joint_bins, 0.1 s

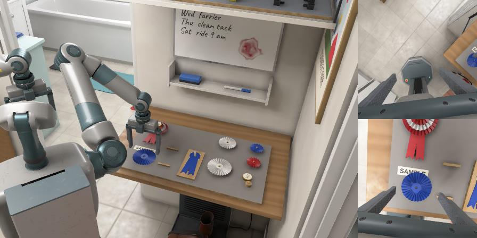R joints 125 -4 108 143 78 54 -80, 280 -475 74, 0 0 -100, -77 -64 0, 128. L joints 118 7 -68 108 -55 103 -69, 358 -55 329, 0 0 -100, 0 -100 0, 128. Torso joints 613. Base. Camera -825 42 1118, 68 -44 -58, -52 -85 3

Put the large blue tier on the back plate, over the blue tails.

127 128 129 128 129 128 128 255 128 128 128 128 128 128 128 255 128 128 128 128
